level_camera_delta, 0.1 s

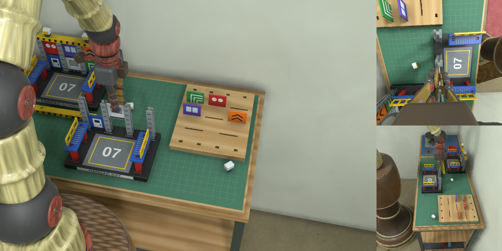R -202 941 870, 1 100 0, -20 0 -98, 3. Base. Camera 1094, 0 76 65, 100 -1 0

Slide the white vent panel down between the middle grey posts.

R501532499501500500497 B500500500
